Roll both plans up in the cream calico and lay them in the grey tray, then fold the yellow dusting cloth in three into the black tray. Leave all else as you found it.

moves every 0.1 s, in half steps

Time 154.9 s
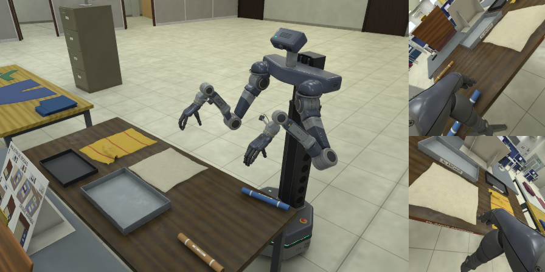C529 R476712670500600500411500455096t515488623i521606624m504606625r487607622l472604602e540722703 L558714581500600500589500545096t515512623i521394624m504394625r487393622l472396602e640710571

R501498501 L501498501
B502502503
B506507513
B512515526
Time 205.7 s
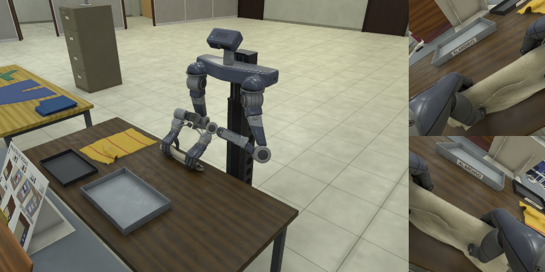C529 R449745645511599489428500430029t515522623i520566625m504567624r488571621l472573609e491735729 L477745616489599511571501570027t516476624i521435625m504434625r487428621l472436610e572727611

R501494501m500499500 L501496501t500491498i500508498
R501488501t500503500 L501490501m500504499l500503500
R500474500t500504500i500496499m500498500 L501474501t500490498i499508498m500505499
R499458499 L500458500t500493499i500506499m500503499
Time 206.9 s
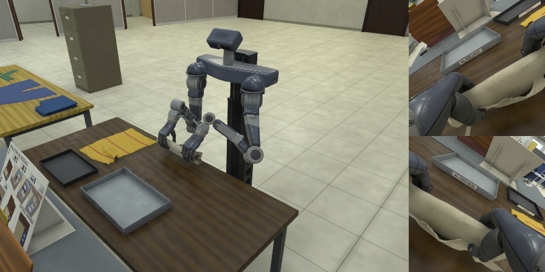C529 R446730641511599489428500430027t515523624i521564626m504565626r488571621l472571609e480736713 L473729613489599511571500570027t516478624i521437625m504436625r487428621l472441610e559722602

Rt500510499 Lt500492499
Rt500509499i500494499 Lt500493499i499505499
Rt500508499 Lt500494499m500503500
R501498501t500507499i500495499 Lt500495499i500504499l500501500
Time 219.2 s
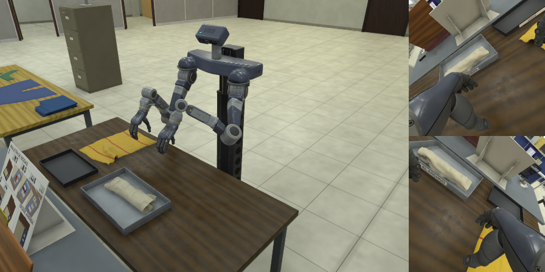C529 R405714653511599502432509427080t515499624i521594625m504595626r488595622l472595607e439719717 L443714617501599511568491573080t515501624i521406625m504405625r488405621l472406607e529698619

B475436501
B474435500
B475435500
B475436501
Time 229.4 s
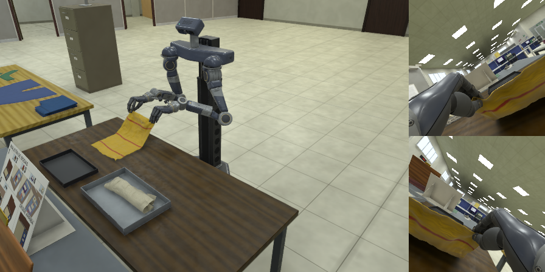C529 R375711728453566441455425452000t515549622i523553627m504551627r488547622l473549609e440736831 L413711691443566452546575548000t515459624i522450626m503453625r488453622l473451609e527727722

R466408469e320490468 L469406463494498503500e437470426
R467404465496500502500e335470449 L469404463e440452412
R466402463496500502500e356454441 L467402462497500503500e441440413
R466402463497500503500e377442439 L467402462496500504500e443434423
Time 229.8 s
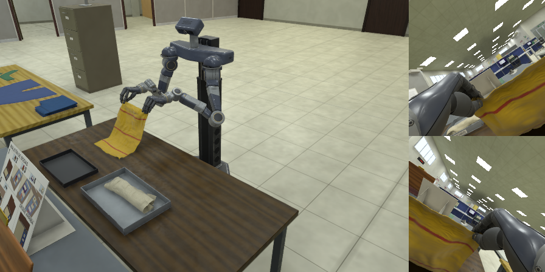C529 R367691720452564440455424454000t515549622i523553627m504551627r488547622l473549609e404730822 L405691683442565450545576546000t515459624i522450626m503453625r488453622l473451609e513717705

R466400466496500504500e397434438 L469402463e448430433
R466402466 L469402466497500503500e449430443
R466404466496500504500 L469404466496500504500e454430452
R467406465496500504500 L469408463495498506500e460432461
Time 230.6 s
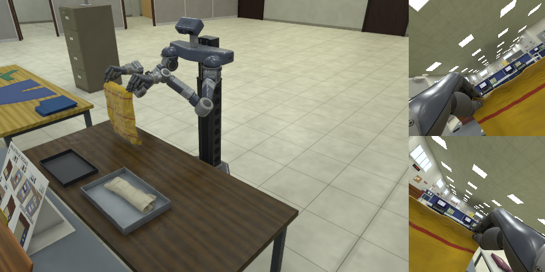C529 R352651703449557436460418458000t515549622i523553627m504551627r488547622l473549609e375700799 L390651666439558446540582542000t515459624i522450626m503453625r488453622l473451609e495688686

R477430468493498507500 L480430468493498507500
R483448477495498506500 L486448477493498505500
R490468488 L492468488
L498486496
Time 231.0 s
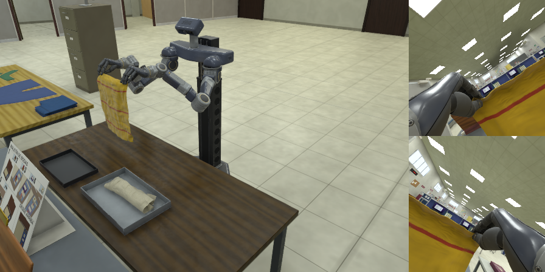C529 R347639697448554434463416461000t515549622i523553627m504551627r488547622l473549609e373692794 L387639661437554443537584539000t515459624i522450626m503453625r488453622l473451609e491680684

R501496501499500501500
hold
hold
hold
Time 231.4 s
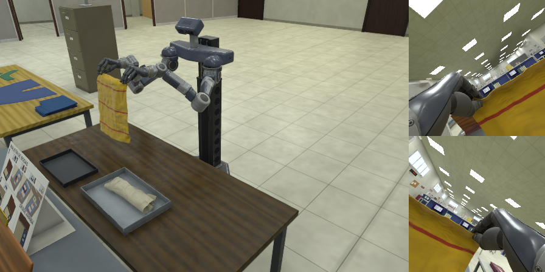C529 R347639697447553433464415461000t515549622i523553627m504551627r488547622l473549609e373692794 L386639660437553443537585539000t515459624i522450626m503453625r488453622l473451609e491680684

hold
hold
hold
hold
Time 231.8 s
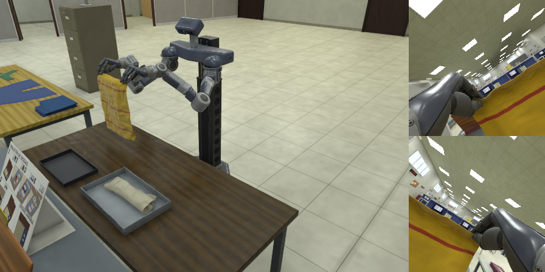C529 R347639697447553433464415461000t515549622i523553627m504551627r488547622l473549609e373692794 L386639660437553443537585539000t515459624i522450626m503453625r488453622l473451609e491680684

hold
hold
hold
hold
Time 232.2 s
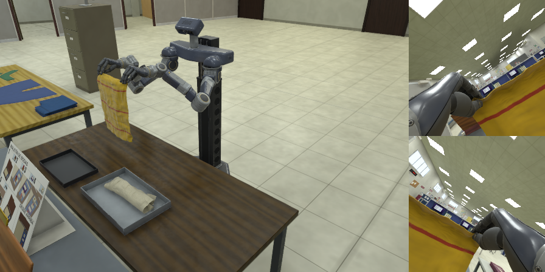C529 R347639697447553433464415461000t515550622i523553627m504551627r488547622l473549609e373692794 L386639660437553443537585539000t515459624i522450626m503453625r488453622l473451609e491680684

hold
hold
hold
hold
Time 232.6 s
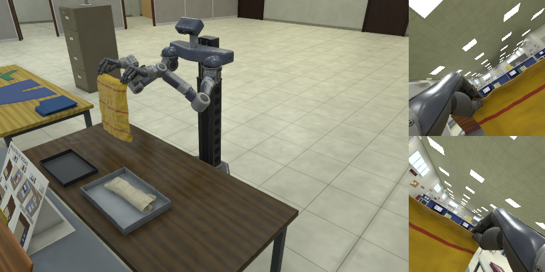C529 R348639697447553433464415461000t515550622i523553627m504551627r488547622l473549609e373692794 L387639660437553443537585539000t515459624i522450626m503453625r488453622l473451609e491680684

hold
hold
hold
hold
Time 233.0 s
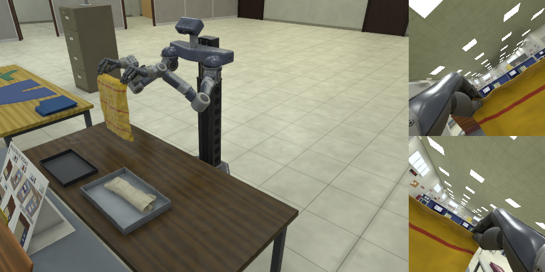C529 R348639697447553433464415461000t515550622i523553627m504551627r488547622l473549609e373692794 L387639660437553443537585539000t515459624i522450626m503453625r488453622l473451609e491680684

hold
hold
hold
hold
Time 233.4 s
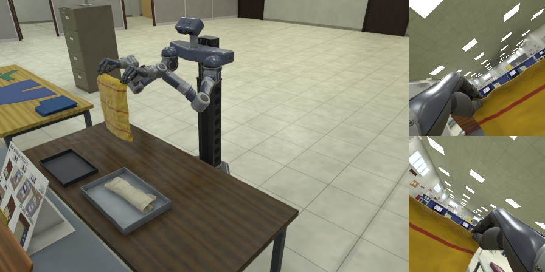C529 R347639697447553433464415461000t515550622i523553627m504552627r488547622l473549609e373692794 L386639660437553443537585539000t515459624i522450626m503453625r488453622l473451609e491680684

hold
hold
hold
Rm502483490
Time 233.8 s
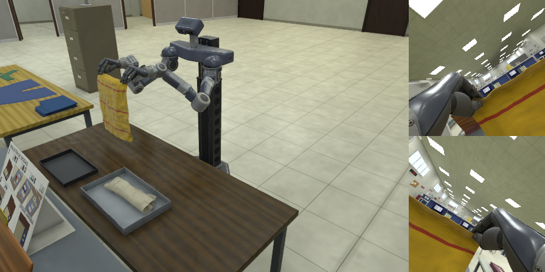C529 R348639697447553433464415461000t515550622i523553627m504552627r488547622l473549609e373692794 L386639660437553443537585539000t515459624i522450626m503453625r488453622l473451609e491680684

hold
hold
hold
hold
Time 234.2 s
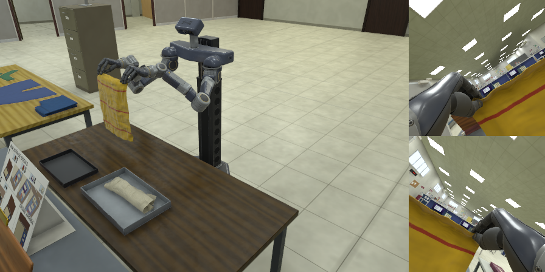C529 R348639697447553433464415461000t515550622i523553627m503551627r488547622l473549609e373692794 L387639660437553443537585539000t515459624i522450626m503453625r488453622l473451609e491680684

hold
hold
hold
hold
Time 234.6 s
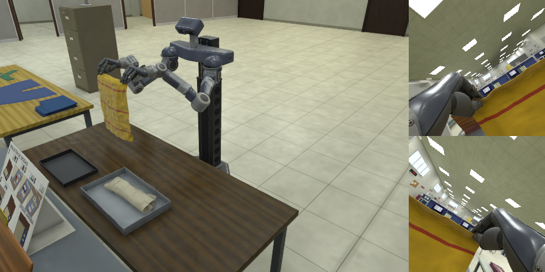C529 R348639697447553433464415461000t515550622i523553627m503552627r488547622l473549609e373692794 L387639660437553443537585539000t515459624i522450626m503453625r488453622l473451609e491680684

hold
hold
hold
hold
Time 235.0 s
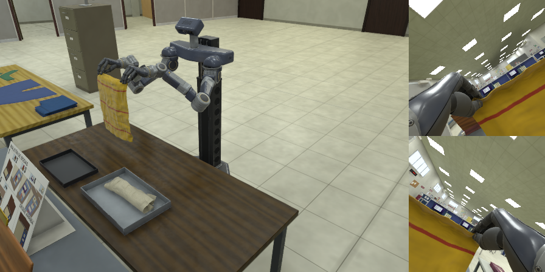C529 R348639697447553433464415461000t515550622i523553627m503552627r488547622l473549609e373692794 L387639660437553443537585539000t515459624i522450626m503453625r488453622l473451609e491680684

hold
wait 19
B501500500
B505500500
B512500499
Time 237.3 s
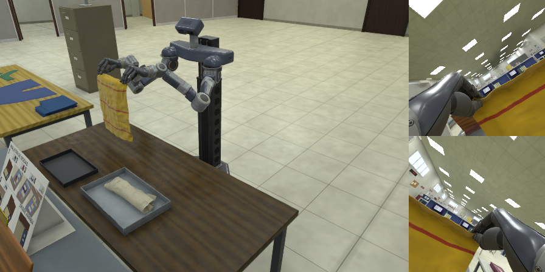C529 R347638697447553433464415461000t515550622i523553627m503552627r488547622l473549609e372692793 L386638660437553443537585539000t515459624i522450626m503453625r488453622l473451609e490680684

B520501499
B528501499
B534501499
B540501499
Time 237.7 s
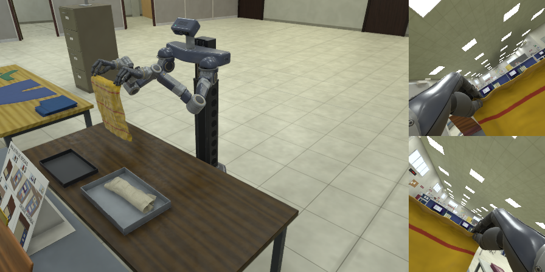C529 R339639688447553434464415461000t515550622i523553627m503551627r488547622l473549609e365692785 L378639652437553443537585539000t515459624i522450626m503453625r488453622l473451609e482680675

B545501499
B548501498
B551502498
B553502498
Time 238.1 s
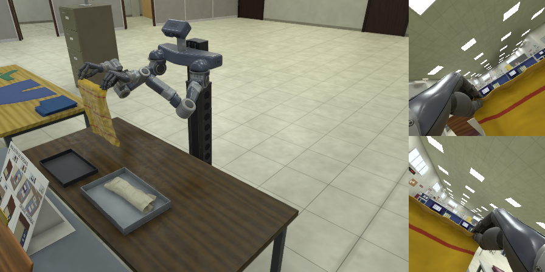C529 R327639676447553434464415461000t515550622i523553627m503551627r488547622l473549609e351692770 L365639639437553444537585539000t515459624i522450626m503453625r488453622l473451609e468680660

B553502499
B553501499
B551501498
B548501498
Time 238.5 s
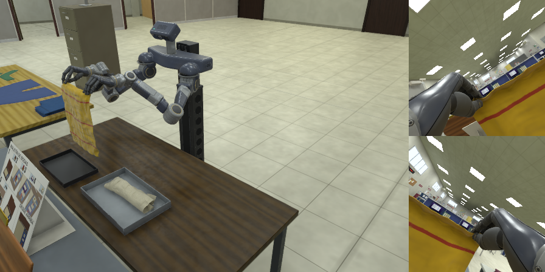C529 R309639657446553434463415462000t515550622i523553627m503552627r488547622l473549609e335692754 L347639620437553444537585538000t515459624i522450626m503453625r488453622l473451609e452680643

B544502498
B540501499
B535501499
B528501499
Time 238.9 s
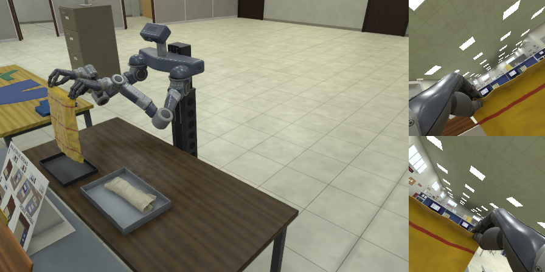C529 R296639644446553434463415462000t515550622i523553627m503551627r488547622l473549609e323692741 L335639607436553444537585538000t515459624i522450626m503453625r488453622l473451609e439680630

B520501499
B513500500
hold
hold
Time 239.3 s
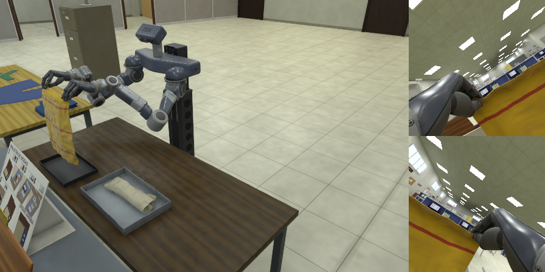C529 R292639640446553434463415462000t515550622i523553627m503551627r488547622l473549609e319692737 L330639603436553444537585538000t515459624i522450626m503453625r488453622l473451609e435680625

hold
hold
hold
hold
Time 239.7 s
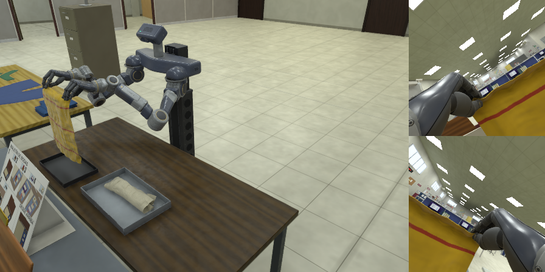C529 R292638641446553434463415462000t515550622i523553627m503552627r488547622l473549609e319692737 L331638603436553444537585538000t515459624i522450626m503453625r488453622l473451609e435680625

hold
hold
hold
hold
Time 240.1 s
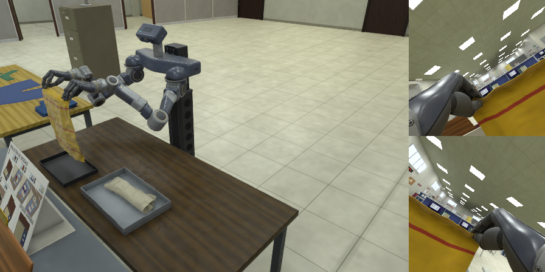C529 R292639640446553434463415462000t515550622i523553627m503551627r488547622l473549609e319692737 L330639603436553444537585538000t515459624i522450626m503453625r488453622l473451609e435680625

hold
hold
hold
hold
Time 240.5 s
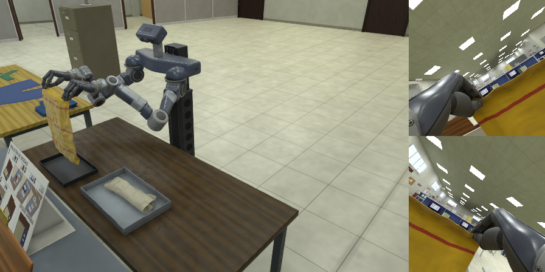C529 R292639640446553434463415462000t515550622i523553627m503551627r488547622l473549609e319692737 L330639603436553444537585538000t515459624i522450626m503453625r488453622l473451609e435680625

hold
hold
hold
hold
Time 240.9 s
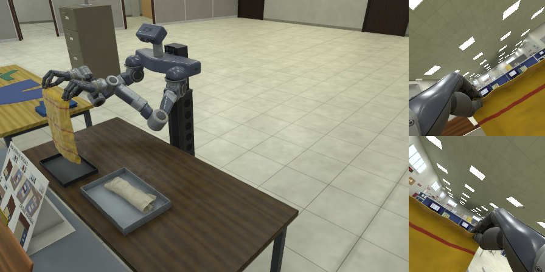C529 R292639640446553434463415462000t515550622i523553627m503551627r488547622l473549609e319692737 L330639603436553444537585538000t515459624i522450626m503453625r488453622l473451609e435680625

hold
hold
hold
hold
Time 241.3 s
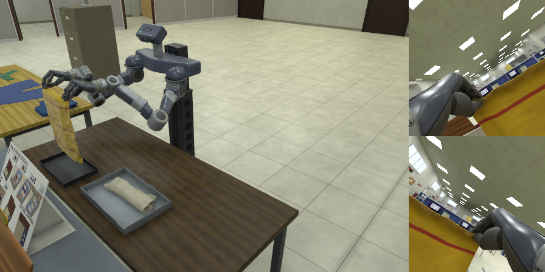C529 R292639640446553434463415462000t515550622i523553627m503552627r488547622l473549609e319692737 L330639603436553444537585538000t515459624i522450626m503453625r488453622l473451609e435680625

hold
hold
hold
hold
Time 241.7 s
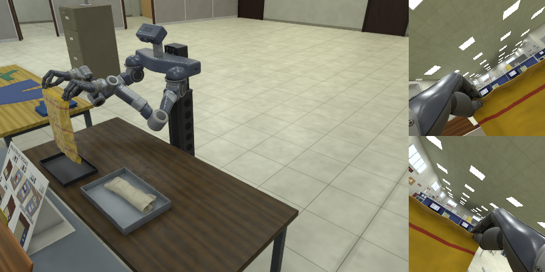C529 R292639640446553434463415462000t515550622i523553626m503552627r488547622l473549609e319692737 L330639603436553444537585538000t515459624i522450626m503453625r488453622l473451609e435680625

hold
hold
hold
hold
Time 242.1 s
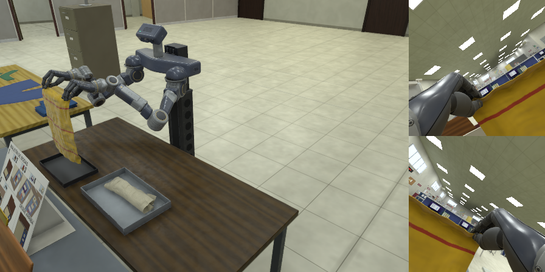C529 R292639640446553434463415462000t515550622i523553626m503552627r488547622l473549609e319692737 L330639603436553444537585538000t515459624i522450626m503453625r488453622l473451609e435680625

hold
hold
hold
hold
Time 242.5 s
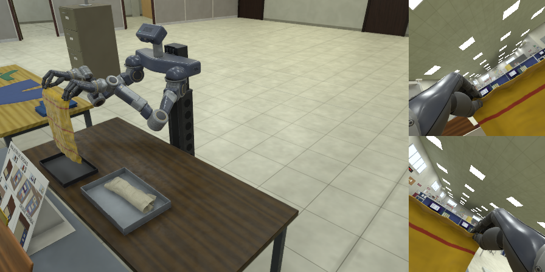C529 R292639640446553434463415462000t515550622i523553626m503551627r488547622l473549609e319692737 L330639603436553444537585538000t515459624i522450626m503453625r488453622l473451609e435680625

hold
hold
hold
hold
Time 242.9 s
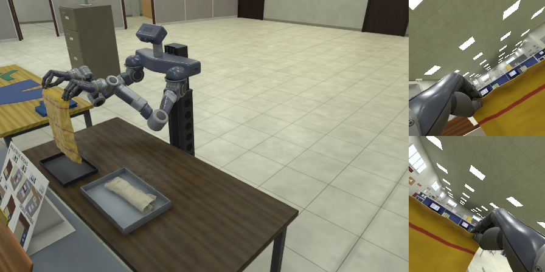C529 R292639640446553434463415462000t515549622i523553626m503551627r488547622l473549609e319692737 L330639603436553444537585538000t515459624i522450626m503453625r488453622l473451609e435680625

hold
hold
hold
hold
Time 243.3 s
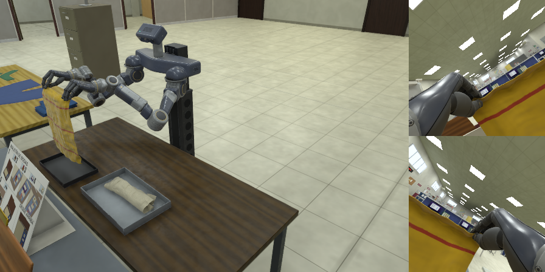C529 R292639640446553434463415462000t515549622i523553626m503551627r488547622l473549609e319692737 L330639603436553444537585538000t515459624i522450626m503453625r488453622l473451609e435680625

hold
hold
hold
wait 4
R491508492 L491508492
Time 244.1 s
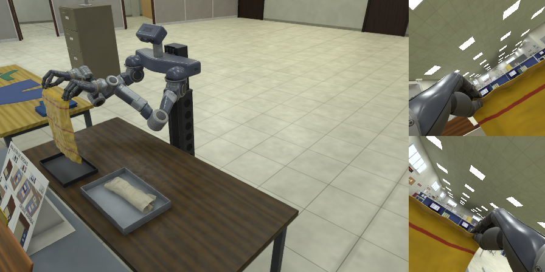C529 R292639640446553434463415462000t515550622i523553626m503552627r488547622l473549609e319692737 L330639603436553444537585538000t515459624i522450626m503453625r488453622l473451609e435680625

R482518481 L482518481
R476526473 L476526473
R473528470 L473528470
R473530470 L473528470
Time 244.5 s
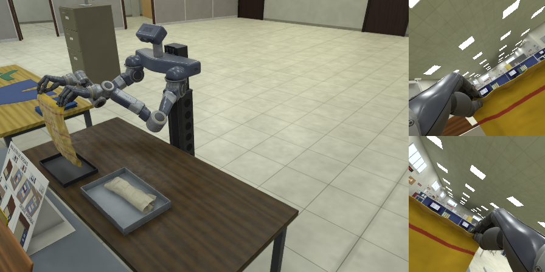C529 R286645634446553435463415462000t515550622i523553626m503552627r488547622l473549609e320693736 L324645597436553444537584538000t515459624i522450626m503453625r488453622l473451609e433683626

R472528471 L475526471
R476522476 L478522477e490504505
R484516482 L484516482e492502503
R491508492 L493508490499500501500e494502503
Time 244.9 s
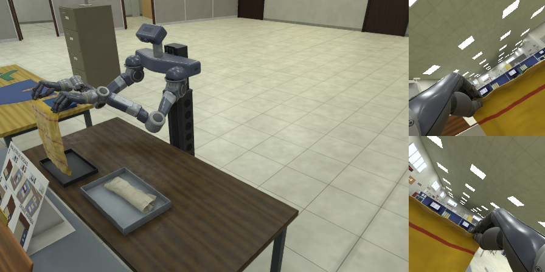C529 R281650628446553435463415462000t515550622i523553626m503551627r488547622l473549609e322694734 L319650591436553444537585538000t515459624i522450626m503453625r488453622l473451609e431684628

hold
hold
hold
hold
